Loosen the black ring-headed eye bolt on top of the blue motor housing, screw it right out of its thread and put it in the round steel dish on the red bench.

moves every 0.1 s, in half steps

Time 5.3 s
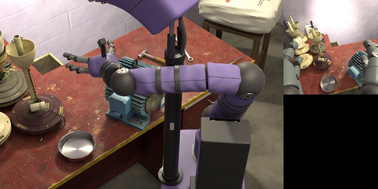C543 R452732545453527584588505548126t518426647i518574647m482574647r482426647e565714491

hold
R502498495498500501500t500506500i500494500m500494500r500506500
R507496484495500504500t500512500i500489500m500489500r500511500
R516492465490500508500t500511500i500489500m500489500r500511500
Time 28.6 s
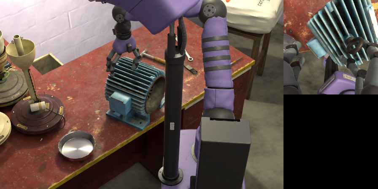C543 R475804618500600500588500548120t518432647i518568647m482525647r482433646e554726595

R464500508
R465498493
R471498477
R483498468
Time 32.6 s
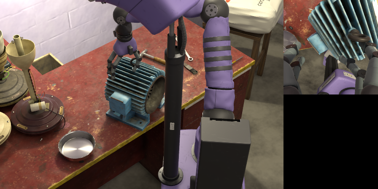C543 R477803614500600500587500549117t518432647i518565648m482525647r482433646e555724592

R490500534
R475500528
R466498512
R464498497
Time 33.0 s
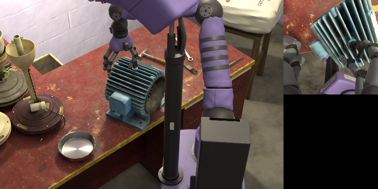C543 R471803619500600500587500548122t518432647i518570646m482525647r482433646e551727595

R469498483
R478498472
R494498466
R509500464
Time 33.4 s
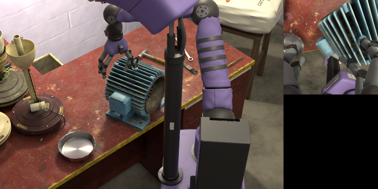C543 R468803613500600500587500549121t518432647i518569646m482525647r482433646e547727594

R523500471
R533498484
R537498500
R533498517
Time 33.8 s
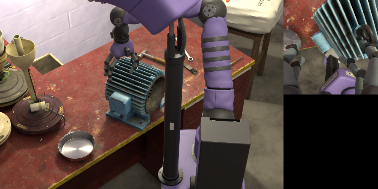C543 R474803610500600500587500549116t518432647i518565648m482525647r482433646e553724591

R523500529
R508500536
R490500534
R477500529
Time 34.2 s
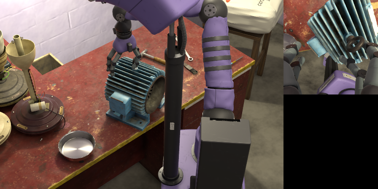C543 R475803618500600500587500549120t518432647i518568647m482525647r482433646e554726594

R469498513
R465498499
R468500485
R476500473
